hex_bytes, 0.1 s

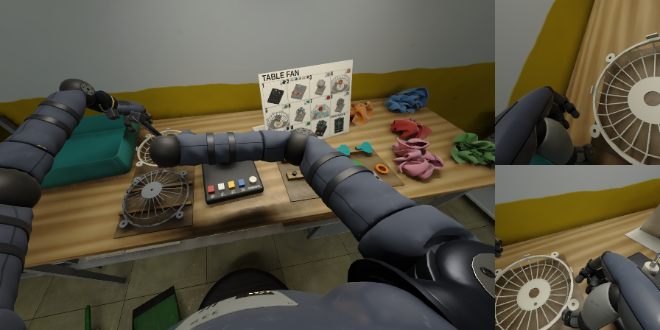R -236 405 409, -54 79 30, 50 1 87, 29, tips 15 16 125, 15 77 125, 6 43 75, -10 40 66, -21 39 60. L -428 424 547, -14 99 10, -58 0 -82, 28, tips 15 -17 124, 15 -77 125, 6 -44 75, -10 -40 66, -21 -39 59. Camera 511, 0 77 64, 100 0 0

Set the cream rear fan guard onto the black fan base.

7E48078337DE81982BB4A800800800800800800800800800800800800800800800800800800800800800B45800800800800800800800800800800800800800800800
